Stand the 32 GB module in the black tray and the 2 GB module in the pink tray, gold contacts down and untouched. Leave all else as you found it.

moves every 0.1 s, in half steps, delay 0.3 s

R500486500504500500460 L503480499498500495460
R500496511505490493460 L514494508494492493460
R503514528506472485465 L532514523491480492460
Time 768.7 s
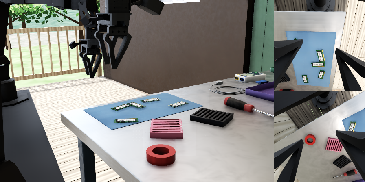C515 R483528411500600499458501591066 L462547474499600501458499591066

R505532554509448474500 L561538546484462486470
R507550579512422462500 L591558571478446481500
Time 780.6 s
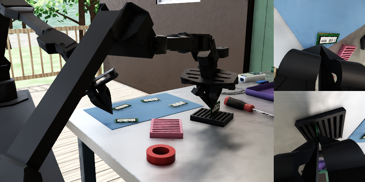C515 R550567451528590534414508550002 L479571452551586502586449503000

R502500501
R502496501503502499500
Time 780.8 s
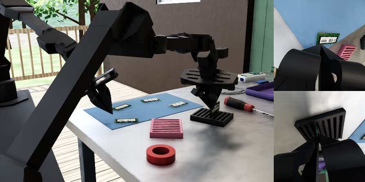C515 R550568451528590534414508550002 L479571452551586502586449503000

R502490501503500499500
L506484492
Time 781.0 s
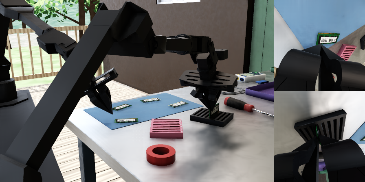C515 R550569451529589534414508551002 L479571452551586502586449503000

hold
hold
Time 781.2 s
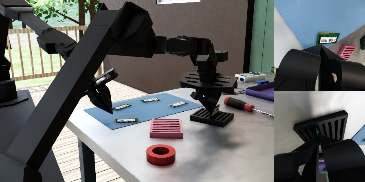C515 R550570451529589534414508551002 L479571452551586502586449503000

R498490504
R496496505
R498500504
R499504502
R500504500
hold
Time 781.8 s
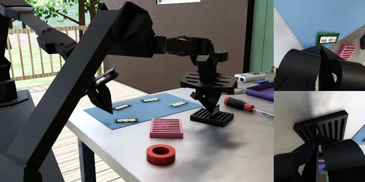C515 R550570451529589534414508551002 L479571452551586502586449503000

R504494502503502499500
hold
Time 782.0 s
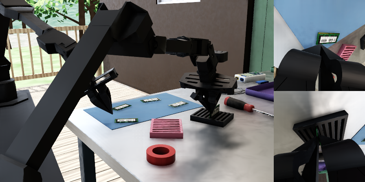C515 R550571451529589534414508551002 L479571452551586502586449503000

hold
R502492501503500499511
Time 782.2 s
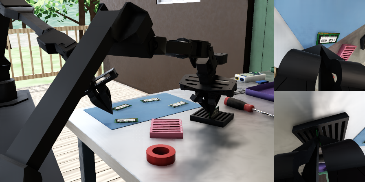C515 R550571451529589534414508551002 L479571452551586502586449503000

hold
hold
hold
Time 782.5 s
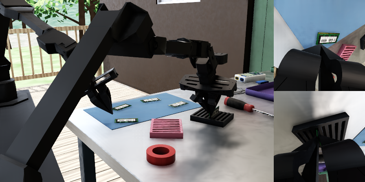C515 R550571451529589534414508551002 L479571452551586502586449503000

R504480502
R505436502507500494500
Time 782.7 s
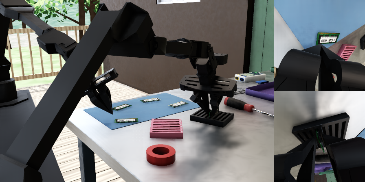C515 R549572451529589534414508551013 L479571452551586502586449503000

R505390504512502492500
R500356500517506496500
R494330499523518503508
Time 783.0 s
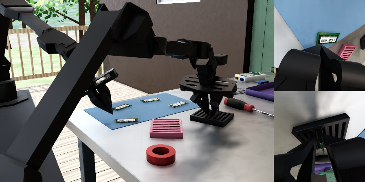C515 R549572451529589534414508551013 L479571452551586502586449503000

R477348497532542523500
R462392492538566543500
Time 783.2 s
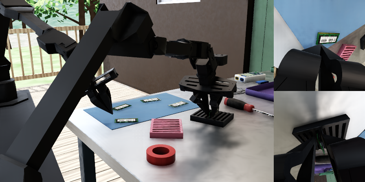C515 R549571451528590533414508551013 L479571452551586502586449503000

R449428491542584558500
R442452488540590568500
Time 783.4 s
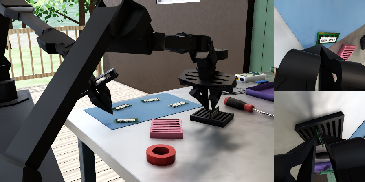C515 R548564450527590535417504555021 L479571452551586502586449503000

R441456490538594569500
R441454490534594572500
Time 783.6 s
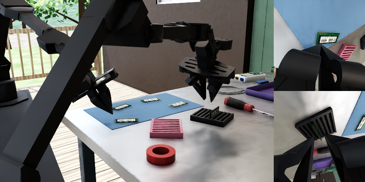C515 R545559450522590538429488570021 L479571452551586502586449503000

R440454491530596572500
R440456491527596573500
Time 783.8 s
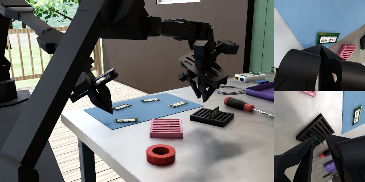C515 R540561449514591540453471583021 L479571452551586502586449503000

R440458493522596575500
R440460493519596576500
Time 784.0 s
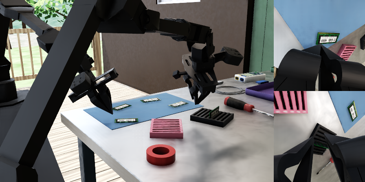C515 R536562448509590542476461589021 L479571452551586502586449503000

R437460494514594578500
R436460496509592578500
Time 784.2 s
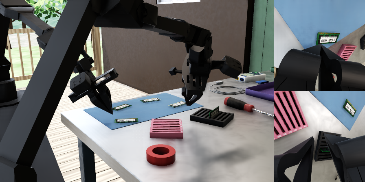C515 R530563447499589546517455588021 L479571452551586502586449503000

R436460496507592579500
R438462497502592580500
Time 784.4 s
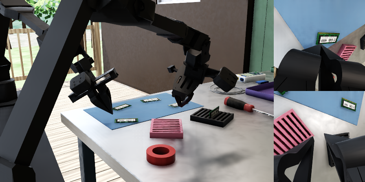C515 R526563446494588548541458581021 L479571452551586502586449503000

R438462497500592581500
R435462498495590581500
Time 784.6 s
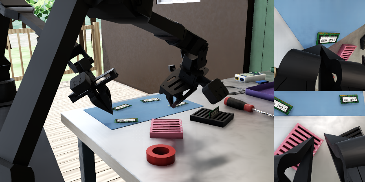C515 R521564446488585550569471566021 L479571452551586502586449503000

R435464498493588582500
R435464500491586581500
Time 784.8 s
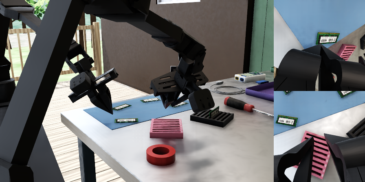C515 R515565445481582554591495540021 L480571452551586502586449503000

R437464499490582578500
R442464498489576574500
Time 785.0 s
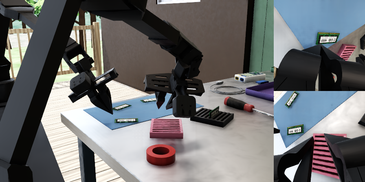C515 R512566444477580555597513522021 L479571452551586502586449503000

R452464501491564561500
R462462501493550545500
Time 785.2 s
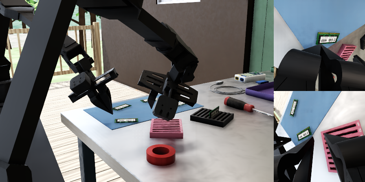C515 R506567444471576558591541491021 L480571452551586502586449503000

R477462503500530526500
R487458505
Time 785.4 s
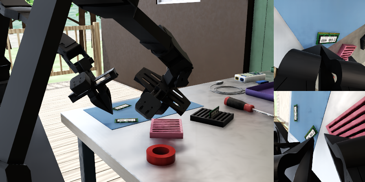C515 R501567443468573560577557471021 L480571452551586502586449503000

R495458507507506503500
hold
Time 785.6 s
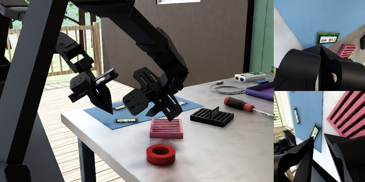C515 R499568443467572561566564461021 L480571452551586502586449503000

R499462508 L505486493497500497500
R495484515512492497500 L510494493497494497500
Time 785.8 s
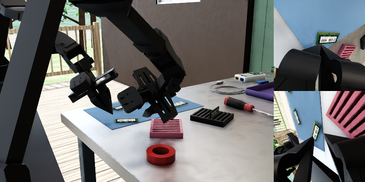C515 R497568443466571562560567456021 L480571452551586502586449503000

R492506527516484494500 L512504492498486495500
R492518529518482495500 L515508491498484495500
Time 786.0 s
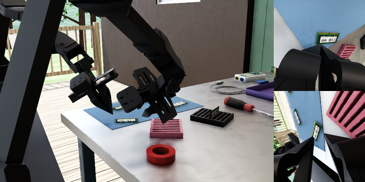C515 R497568443466571562559567456021 L480571452551586502586449503000

R491522526514486497500 L512506492500486496500
R493506521512492499500 L510498491
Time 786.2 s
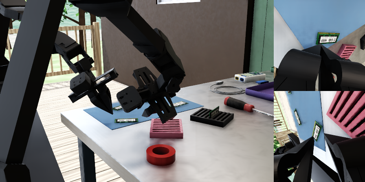C515 R497568443466570563560568457021 L480571452551586502586449504000

hold
hold
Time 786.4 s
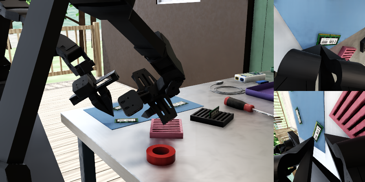C515 R496571445463568564564568464021 L481573452551586505585449509000

hold
L502494495
